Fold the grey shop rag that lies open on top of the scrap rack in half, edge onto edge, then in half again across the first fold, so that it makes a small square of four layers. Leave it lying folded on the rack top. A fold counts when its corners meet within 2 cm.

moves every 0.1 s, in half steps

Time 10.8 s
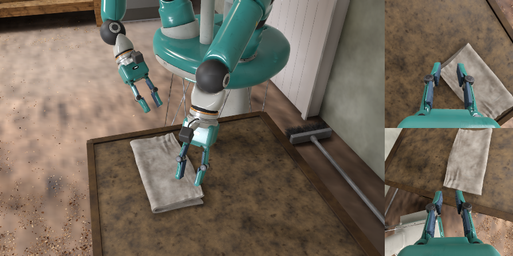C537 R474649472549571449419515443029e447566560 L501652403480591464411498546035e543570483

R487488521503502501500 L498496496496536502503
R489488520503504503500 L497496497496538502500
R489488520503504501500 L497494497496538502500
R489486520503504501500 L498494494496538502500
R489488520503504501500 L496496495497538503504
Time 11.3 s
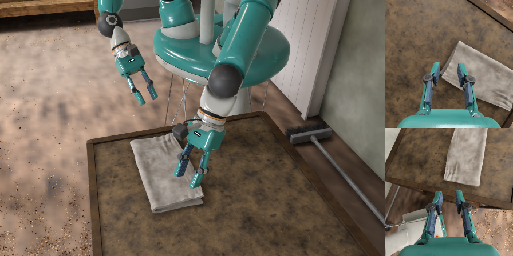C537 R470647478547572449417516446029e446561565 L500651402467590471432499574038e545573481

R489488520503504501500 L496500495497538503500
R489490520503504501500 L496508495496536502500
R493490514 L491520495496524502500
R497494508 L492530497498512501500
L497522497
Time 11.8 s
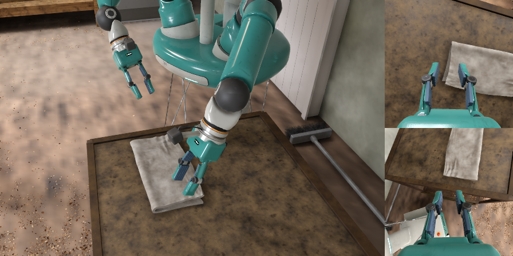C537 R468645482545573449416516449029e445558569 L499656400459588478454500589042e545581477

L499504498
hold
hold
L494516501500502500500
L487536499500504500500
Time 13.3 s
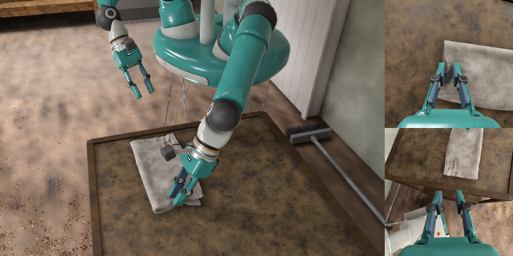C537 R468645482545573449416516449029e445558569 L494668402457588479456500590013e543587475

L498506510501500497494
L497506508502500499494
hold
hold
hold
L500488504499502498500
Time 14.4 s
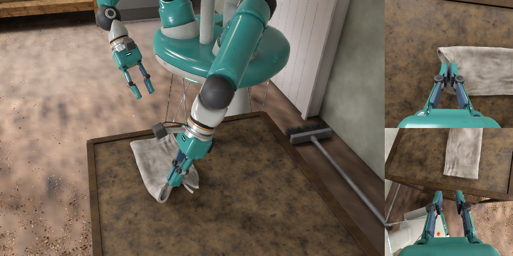C537 R468645482545573449416516449029e445558569 L493655406463591482467505594005e541578479

L495450513497520482500
L498462510496516486500
L500476504497510493500
hold
hold
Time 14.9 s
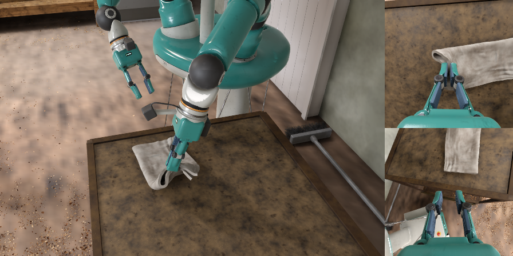C537 R468645482545573449416516449029e445558569 L492647408470594483479511597005e538575481

hold
hold
L494496522506502498500
L487496545508504494500
L479494568511504491500
L475498583513506490500
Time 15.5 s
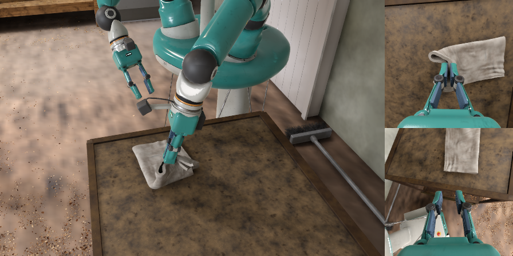C537 R468645482545573449416516449029e445558569 L489647416473596489482506598005e537571483

L475504585511504491500
L478512579508502494500
L480518574506502498500
L482524569
L484528559
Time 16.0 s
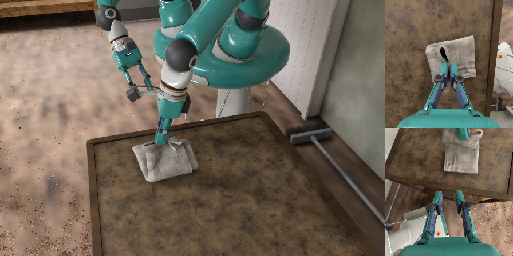C537 R468645482545573449416516449029e445558569 L482651437478597496484501599005e536562489

L486530549
L490530537
L492528527
L494526522
L495522519500500500529
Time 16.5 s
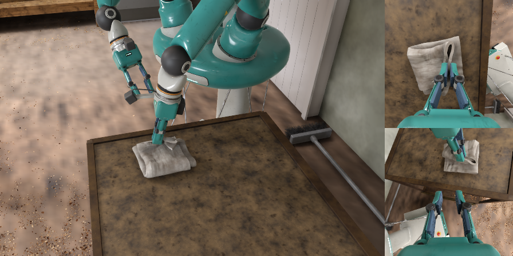C537 R468645482545573449416516449029e445558569 L479660447478597496484501599005e534561490

L498512512
L500502504
hold
hold
hold
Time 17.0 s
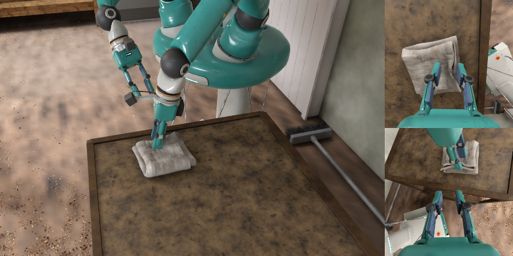C537 R468645482545573449416516449029e445558569 L479662448478597496484501599034e534562490

hold
hold
hold
L503478501
L505456502
L510440502
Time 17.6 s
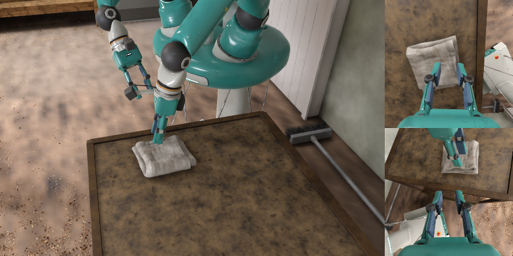C537 R468645482545573449416516449029e445558569 L480656449478597496484501599034e535559492

L519436505500500500508
L540436507
L561438511500500500516
L575444513
L578448514502500499507
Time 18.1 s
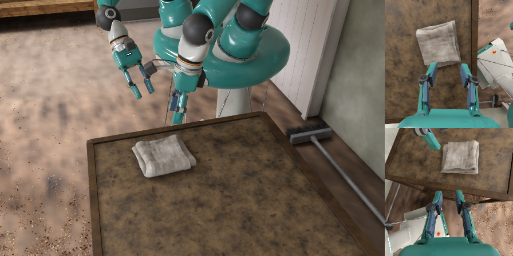C537 R468645482545573449416516449029e444558569 L494640451478597495484501599051e546549500

L578452514
L571456513500500500505
L555464511
L538476508
L519488503
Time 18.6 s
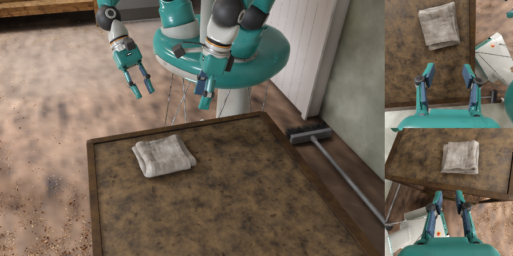C537 R468645482545573449416516449029e444558569 L509631454478597496484501599060e558542509

hold
hold
hold
hold
hold
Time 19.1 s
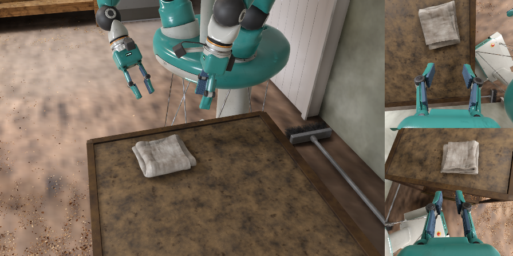C537 R468645482545573449416516449029e445558569 L509631454478597496484501599060e558542509

hold
hold
hold
hold
hold
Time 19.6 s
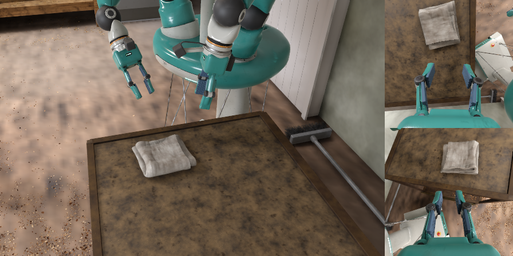C537 R468645482545573449416516449029e445558569 L509631454478597496484501599060e558542509

done
